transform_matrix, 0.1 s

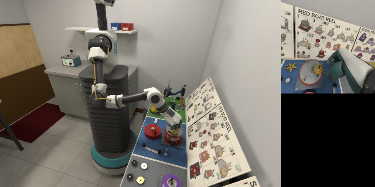R 496 -434 173, 17 26 -95, 82 -57 0, 12, tips 15 27 124, 15 66 126, 7 44 74, -10 40 66, -22 39 60. Base. Camera 334 -1015 712, -6 86 -51, 100 8 2
matrix: 0.543 0.822 0.174 0.496 0.780 -0.570 0.257 -0.434 0.311 -0.003 -0.951 0.173; gripper: 0.012; thumb: 0.015 0.027 0.124; index: 0.015 0.066 0.126; middle: 0.007 0.044 0.074; ring: -0.010 0.040 0.066; little: -0.022 0.039 0.060
base: 0.000 0.000 0.000

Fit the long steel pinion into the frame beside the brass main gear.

matrix: 0.441 0.893 0.092 0.490 0.873 -0.450 0.189 -0.442 0.210 -0.003 -0.978 0.161; index: 0.015 0.065 0.126; middle: 0.006 0.043 0.074; little: -0.021 0.039 0.060
